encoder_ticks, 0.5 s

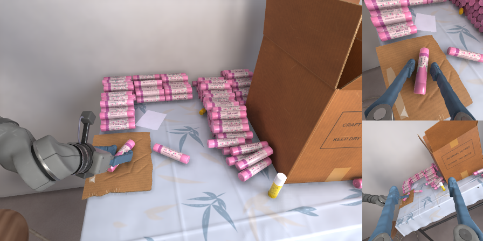R joints -14 53 5 111 -59 49 -73, 487 -274 293, 57 82 -7, 75 -55 -36, 124. L joints 18 51 -66 114 15 -94 -52, 468 329 26, 67 34 -66, 45 -89 0, 40. Camera 311 -99 491, 53 57 -62, 75 -66 3
1886,2652,2101,3313,1379,2600,1213,124,2254,2632,1294,3347,2217,983,1454,40

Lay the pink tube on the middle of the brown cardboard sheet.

1885,2652,2101,3313,1380,2600,1213,124,2247,2642,1306,3388,2237,947,1457,59
